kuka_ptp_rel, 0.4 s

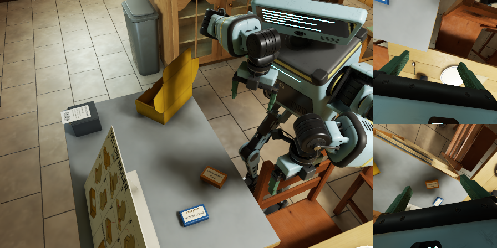R joints 148 -3 -83 69 -63 105 54, 438 79 301, -1 -1 -100, -39 92 0, 110. L joints 139 50 -91 87 103 -106 -66, 536 329 215, 1 0 -100, -97 25 -1, 110. Torso joints 398. Base. Camera 1053 516 946, -43 -54 -72, -78 63 -1

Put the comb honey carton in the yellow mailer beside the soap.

R: PTP_REL {A1 -6.23, A2 -1.36, A3 -4.47, A4 -3.34, A5 -5.43, A6 -4.56, A7 -3.59}
L: PTP_REL {A1 -0.15, A2 0.12, A3 -0.05, A4 -0.08, A5 -0.06, A6 0.11, A7 -0.22}
SET_base({forward -0.1, left -0.3, turn_left 0.00})
